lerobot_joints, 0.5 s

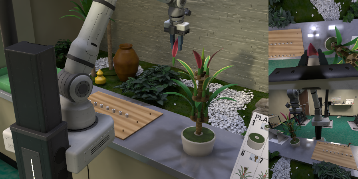R joints 20 25 87 2 63 -11, 605 -192 446, 7 0 -100, -17 -99 -2, 28. Torso joints 484. Base. Camera -988 -831 999, 80 44 -41, 47 -88 -2
{"j1.pos": 20.1, "j2.pos": 25.5, "j3.pos": 87.3, "j4.pos": 1.9, "j5.pos": 63.3, "j6.pos": -11.0, "grip.pos": 26, "t1.pos": 484.0, "forward.pos": 0.0, "left.pos": 0.0, "turn_left.pos": 0.0}

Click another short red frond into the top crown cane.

{"j1.pos": 34.0, "j2.pos": 28.3, "j3.pos": 76.5, "j4.pos": 3.1, "j5.pos": 70.6, "j6.pos": -25.2, "grip.pos": 0, "t1.pos": 484.0, "forward.pos": 0.0, "left.pos": 0.0, "turn_left.pos": 0.0}
